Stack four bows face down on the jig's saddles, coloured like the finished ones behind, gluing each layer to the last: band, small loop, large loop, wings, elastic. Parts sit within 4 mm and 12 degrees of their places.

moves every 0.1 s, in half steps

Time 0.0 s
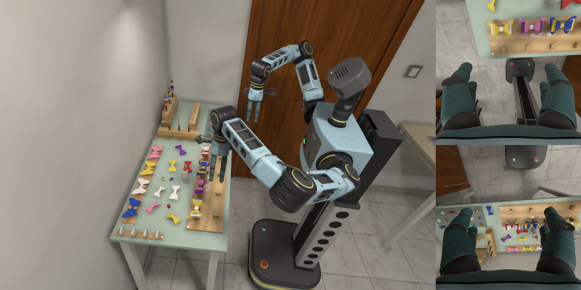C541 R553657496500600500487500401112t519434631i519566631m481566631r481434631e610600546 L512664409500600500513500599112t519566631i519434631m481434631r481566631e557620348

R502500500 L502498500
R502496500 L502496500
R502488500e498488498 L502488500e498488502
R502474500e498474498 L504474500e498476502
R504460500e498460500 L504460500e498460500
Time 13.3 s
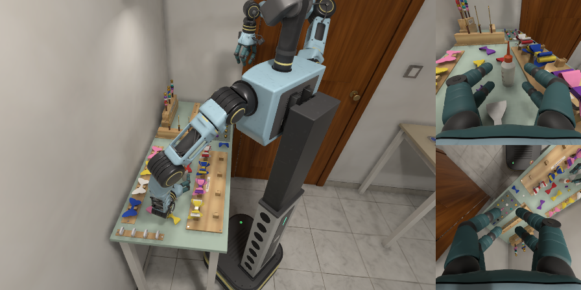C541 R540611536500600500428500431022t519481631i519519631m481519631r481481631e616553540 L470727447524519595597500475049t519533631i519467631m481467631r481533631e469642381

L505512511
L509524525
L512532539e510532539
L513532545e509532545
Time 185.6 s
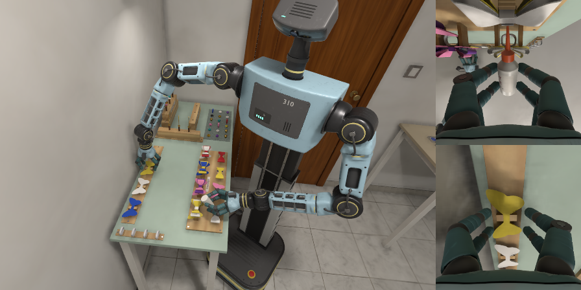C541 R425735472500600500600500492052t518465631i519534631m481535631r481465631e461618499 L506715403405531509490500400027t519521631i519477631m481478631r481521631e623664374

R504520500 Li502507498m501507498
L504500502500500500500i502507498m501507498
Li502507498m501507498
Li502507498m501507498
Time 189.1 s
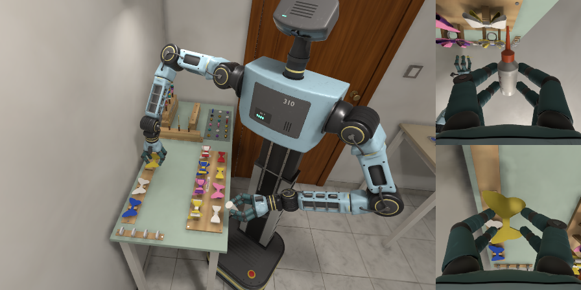C541 R439715462499600501600501492039t518472631i519528631m481529631r481472631e461600504 L533706389405532497503500400027t519521631i519478631m481478631r481521631e648651369

R639494394 L611490447500484502500i502507498m501507498
R639498394 L586492458500488502500i502507498m501507498
R639498394 L559494471500490502500i502507498m501507498
R637498394e495592458 Li502507498m501507498
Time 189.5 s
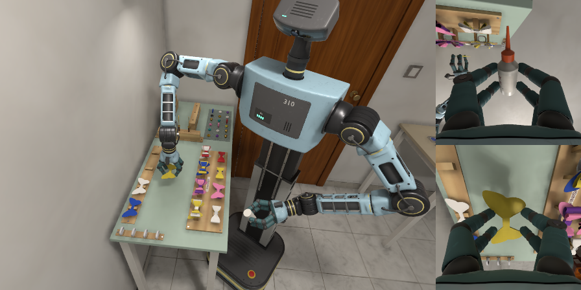C541 R461714444499600501600501492039t518472631i519528631m481529631r481472631e460609502 L549704381406532490510500401027t519521631i519478631m481478631r481521631e656640363

R637498394 Li502507498m501507498
R637498394 Li502507498m501507498
R639500396 Li502507498m501507498
R639498396 Li502507498m501507498
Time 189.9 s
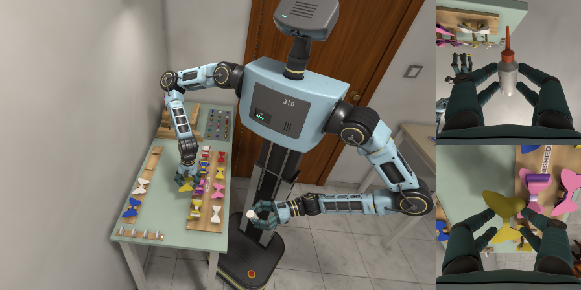C541 R484714427499600501600501492039t518472631i519528631m481529631r481472631e461627492 L550704380406531489512500401027t519521631i519478631m481478631r481521631e657639363

R639500396498500498500e539616397 Li502507498m501507498
R639498396e549608386 Li502507498m501507498
R628514403 Li502507498m501507498
R606542420 Li502507498m501507498
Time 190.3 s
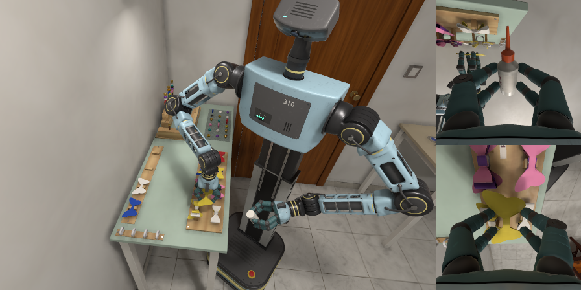C541 R506715410500600500600500492039t518472631i519528631m481529631r481472631e468646474 L550704380406531489512501401027t519521631i519478631m481478631r481521631e657639363

R576564445 Li502507498m501507498
R545570471 Li502507498m501507498
R519558490 Li502507498m501507498
Li502507498m501507498
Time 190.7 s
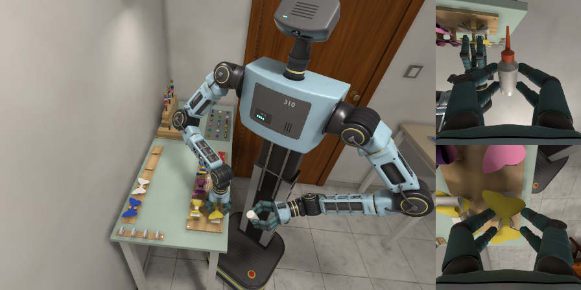C541 R516725402500600501600500492039t518472631i519528631m481529631r481472631e476654465 L551704380406531489512501401027t519521631i519478631m481478631r481521631e657639363

R500516502 Li502507498m501507498
Li502507498m501507498
Li502507498m501507498
Li502507498m501507498
Li502507498m501507498
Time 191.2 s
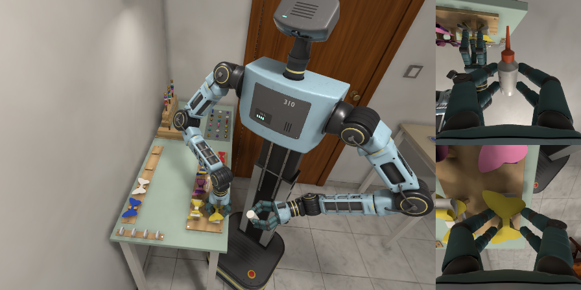C541 R516727402500600500600500492039t518472631i519528631m481529631r481472631e476654466 L550704380406531489512501401027t519521631i519478631m481478631r481521631e657639363

Li502507498m501507498
R498500504 Li502507498m501507498
L500498504i502507498m501507498
R498500504 Li502507498m501507498
Li502507498m501507498
Li502507498m501507498
L500500502i502507498m501507498
Li502507498m501507498
R500500502 Li502507498m501507498
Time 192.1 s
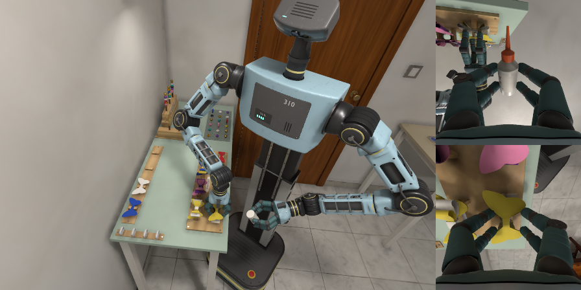C541 R515727403500600500600500492039t518472631i519528631m481529631r481472631e476654466 L550704380406531489512501401027t519521631i519478631m481478631r481521631e657639363

R500506502500500498500 Li502507498m501507498
R500514500499500494500 Li502507498m501507498
R500520500 Li502507498m501507498
R500520500 Li502507498m501507498
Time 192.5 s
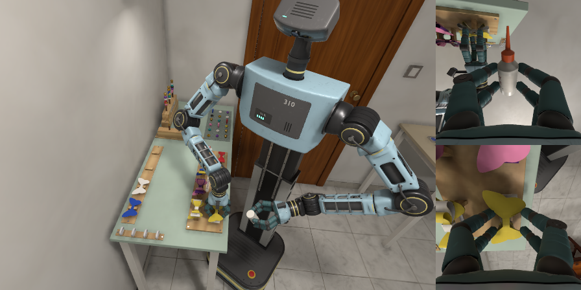C541 R515730402503600500600497492039t518472631i519528631m481529631r481472631e476654466 L550704380406531489512501401027t519521631i519478631m481478631r481521631e657639363

R500516502 Li502507498m501507498
R500508502 Li502507498m501507498
Li502507498m501507498
Li502507498m501507498
Li502507498m501507498
Li502507498m501507498
Rt500501500i500498500m500498500r500502500 Li502507498m501507498
Rt500501500i500499500m500499500r500501500 Li502507498m501507498
Rt500498500i500502500m500502500r500498500 Li502507498m501507498
Rt500496500i500504500m500504500r500496500 Li502507498m501507498
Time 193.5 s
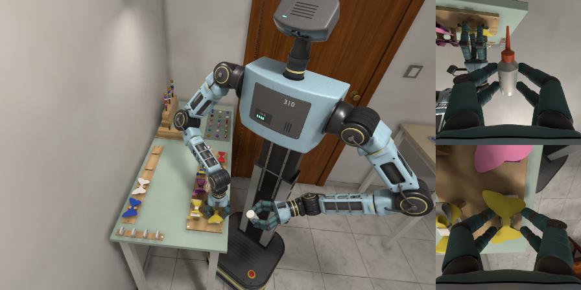C541 R515731402503600500600497492041t518471631i519529631m481529631r481471631e477655466 L550704380406531489512501401027t519521631i519478631m481478631r481521631e657639363

Rt500494500i500507500m500506500r500494500 Li502507498m501507498
Li502507498m501507498
Ri500504500m500503500r500497500 Li502507498m501507498
Ri500501500m500501500 Li502507498m501507498
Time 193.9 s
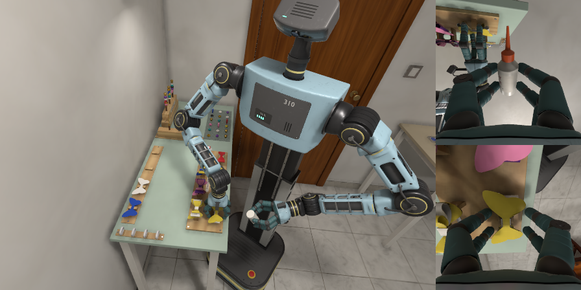C541 R515731402503600500600497492052t518466631i519534631m481535631r481466631e477655466 L550704380406531489512501401027t519521631i519478631m481478631r481521631e657639363

R500492502 Li502507498m501507498
R500478502 Li502507498m501507498
R498458502 Li502507498m501507498
R496434502 Li502507498m501507498
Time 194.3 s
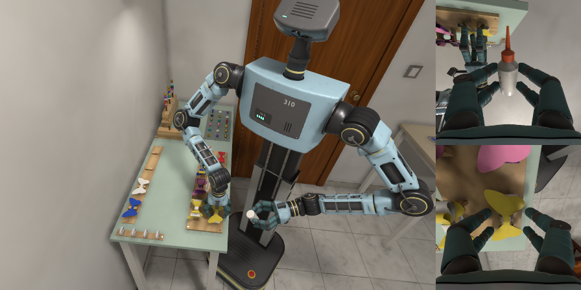C541 R515728402503600500600497492053t518466631i519535631m481535631r481466631e476654466 L550704380406531489512501401027t519521631i519478631m481478631r481521631e657639363

R474424505 L495498509498502500500i502507498m501507498
R430430508 L485498524498504500500i502507498m501507498
R388450511502500502500 L467496548500508500500i502507498m501507498
R358472512 L446496577500512500500i502507498m501507498
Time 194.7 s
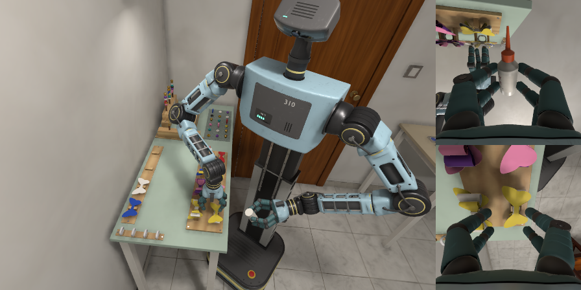C541 R506717403503600500600497492053t518466631i519535631m481535631r481466631e470649470 L548704383405531491510500400027t519521631i519478631m481478631r481521631e656641364

R347488513 L427494603500516500500i502507499m501507498
R341494514e456438535 L415492620500518500500i502507499m501507498e455568561
R341498516500500502500 L408492629500520500500i502507498m501507498
R341498514 L406490633500520500500i502507498m501507498
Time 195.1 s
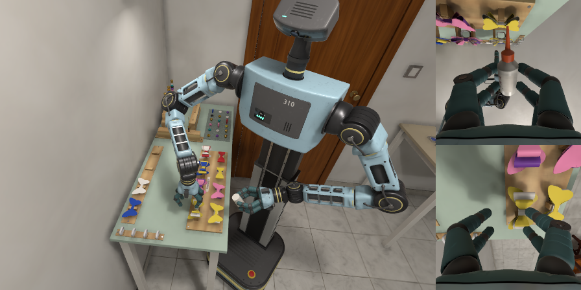C541 R481716405503600501600497492053t518466631i519535631m481535631r481466631e462639476 L535703401405531499501500400027t519521631i519477631m481478631r481521631e650652373

R343498514 L405490636500522500500i502507498m501507498
R343498514 L405490636500522500500i502507498m501507498
R343496514498500504500 L406492633500522500500i502507498m501507498
R343498514 L411492625500520500500i502507498m501507498
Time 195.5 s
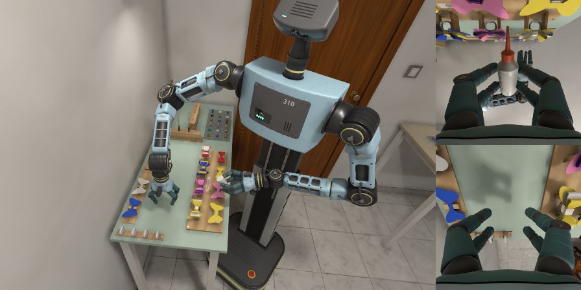C541 R455716407502600501600498492053t518466631i519535631m481535631r481466631e459633478 L519702423405531510490500401027t519521631i519477631m481478631r481521631e637662386

R343498514 L426492609500518500500i502507498m501507498
R345500514 L443494585500514500500i502507498m501507498
R360514512 L464496556500510498500i502507498m501507498
R392544510500500504500 L483498530i502507498m501507498
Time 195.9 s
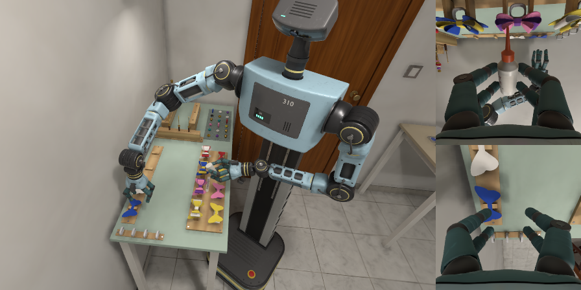C541 R429717409502600500600498492053t518466631i519535631m481535631r481466631e458632474 L508701438406531517482500402027t519521631i519477631m481478631r481521631e625666393

R430566508 L496500515i502507498m501507498
R466568504 L500500504500502500500i502507498m501507498
R490554501 Li502507498m501507498
Li502507498m501507498
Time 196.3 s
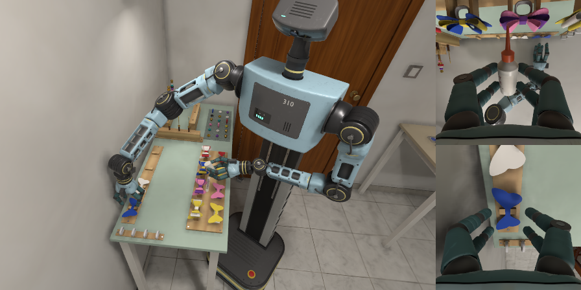C541 R420727410501600500600499492053t518466631i519535631m481535631r481466631e460636465 L507701440407531519480500402027t519521631i519478631m481478631r481521631e623666393

R504514500 L504500502i502507498m501507498
Li502507498m501507498
Li502507498m501507498
Li502507498m501507498
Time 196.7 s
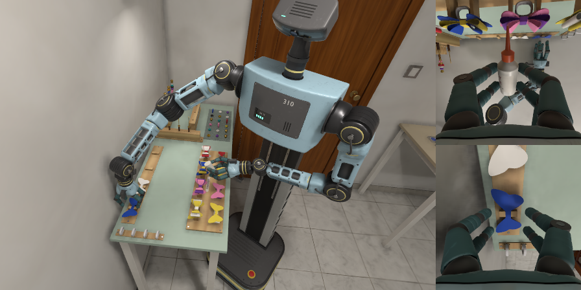C541 R420729410500600500600500492053t518466631i519535631m481535631r481466631e460637464 L507701440407531519480500402027t519521631i519478631m481478631r481521631e623666393

Li502507498m501507498
Li502507498m501507498
R504498500 Li502507498m501507498
R506498499 L504500498i502507498m501507498
Li502507498m501507498
Li502507498m501507498
L504498500i502507498m501507498
